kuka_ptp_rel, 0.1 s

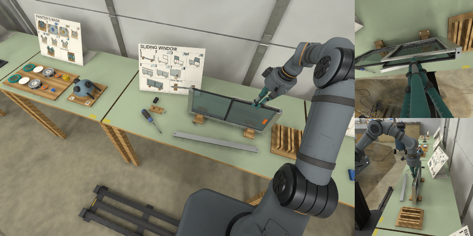R joints 23 -25 42 82 -4 67 -54, 637 18 235, 0 20 -98, 50 -85 -18, 11. Torso joints 876. Base. Camera 8 193 880, 54 20 -82, 34 -94 0

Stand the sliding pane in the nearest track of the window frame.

PTP_REL {A1 0.14, A2 -0.09, A3 -0.03, A4 0.32, A5 0.37, A6 -0.53, A7 -0.01}
GRIP(26.2)
